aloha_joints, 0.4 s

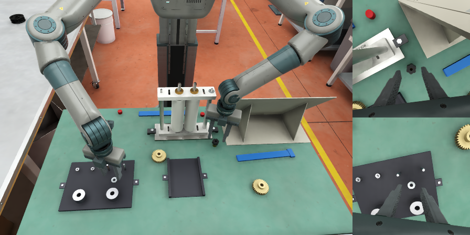R joints 74 33 -107 67 -93 61 -123, 687 -298 821, 0 0 -100, 34 94 -1, 48. L joints 83 26 -125 101 -106 54 63, 533 135 829, 0 -1 -100, 34 94 -1, 53. Torso joints 845. Base. Camera 1111 -111 1602, -67 7 -74, 7 100 4
[1.449, 0.446, -2.183, 1.766, -1.858, 0.942, 1.104, 0.41, 1.294, 0.578, -1.875, 1.174, -1.626, 1.066, -2.148, 0.38, 0.845, 0.000, 0.000, 0.000]

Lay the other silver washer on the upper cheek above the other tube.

[1.449, 0.446, -2.183, 1.766, -1.859, 0.942, 1.104, 0.41, 1.231, 0.540, -1.867, 1.082, -1.619, 1.023, -2.190, 0.38, 0.845, 0.000, 0.000, 0.000]
